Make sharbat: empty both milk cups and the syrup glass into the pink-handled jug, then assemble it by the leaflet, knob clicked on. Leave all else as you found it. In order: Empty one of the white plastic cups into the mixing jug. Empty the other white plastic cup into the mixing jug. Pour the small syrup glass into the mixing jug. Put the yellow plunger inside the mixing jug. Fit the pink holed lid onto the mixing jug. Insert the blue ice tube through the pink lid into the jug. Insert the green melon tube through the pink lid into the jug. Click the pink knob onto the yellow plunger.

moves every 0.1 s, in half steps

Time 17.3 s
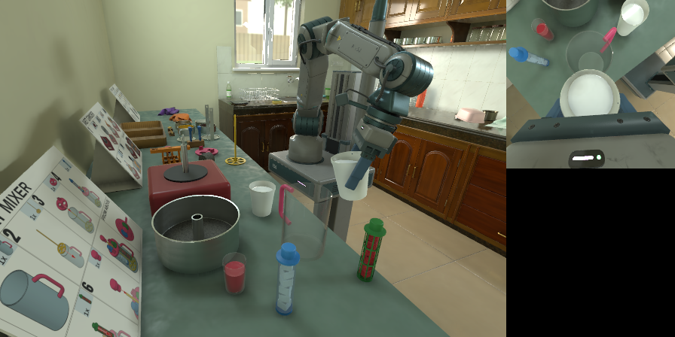C523 R552564387470595506519500598074e544486465

hold
hold
hold
hold
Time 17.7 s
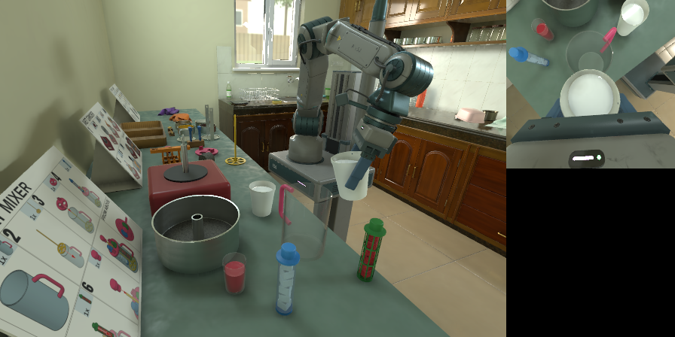C523 R552564387470595506519500598074e544486465

hold
hold
hold
hold
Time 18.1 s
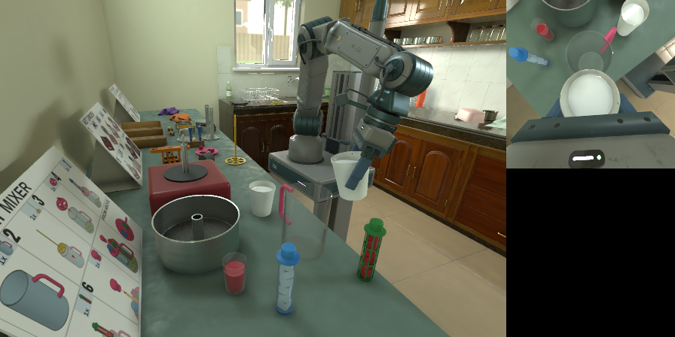C523 R552564387470595506519500598074e544486465

R496496501498500494500
R493496505497500486500
R487496507496500476500
R486498507493500468500
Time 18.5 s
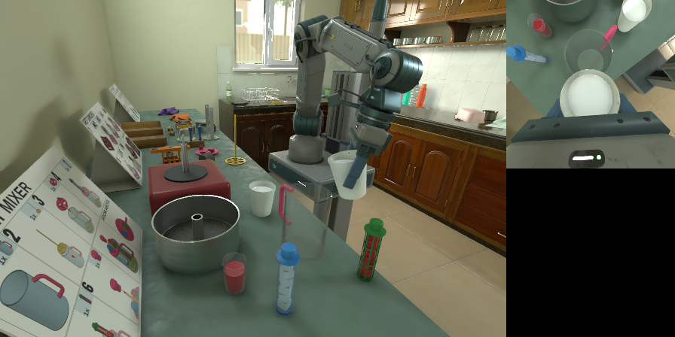C523 R551563388479598504519500598074e540485468

R491502503492500460500
R497506503492500458500
R502508499492500458500
R506508500490498459500
